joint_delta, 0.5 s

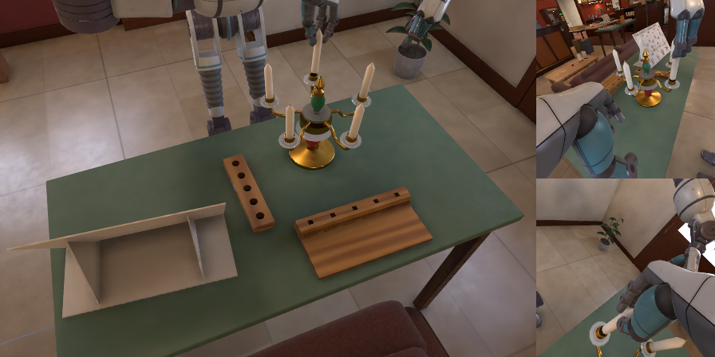R joints 98 25 -95 124 92 -52 -19, 375 155 313, 6 -1 -100, -42 90 -3, 9, tips 22 42 153, 34 68 154, 9 75 155. L joints 89 103 -98 119 122 -47 -37, 388 447 263, -22 -26 -94, -78 63 0, 40, tips 22 -16 146, 22 -99 147, 8 -54 93. Torso joints 549. Base. Camera 1267 -291 941, -58 20 -79, 32 95 0

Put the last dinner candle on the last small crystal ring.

R486510497499497508482491t501515495i499495498m500490496 L500500499499501500499501t500500500i500500501m500500500 B500500500
